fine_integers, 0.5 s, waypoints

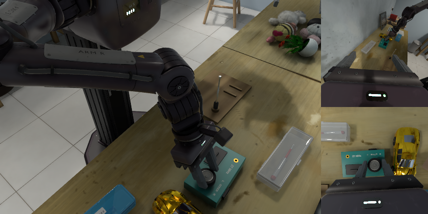R 510 -235 60, 40 0 -92, 0 -100 0, 43. L 502 250 270, 28 -88 -39, -94 -33 7, 110. Base. Camera 633 -543 619, -44 54 -72, 80 59 -5
50963,-23535,5950,30744,28,6357,4281,50217,25033,26978,17983,-12045,11274,11000,0,0,0

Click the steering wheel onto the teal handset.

50963,-23535,4750,30803,18,6252,3321,50223,25029,26980,17990,-12045,11271,11000,-19,8,0
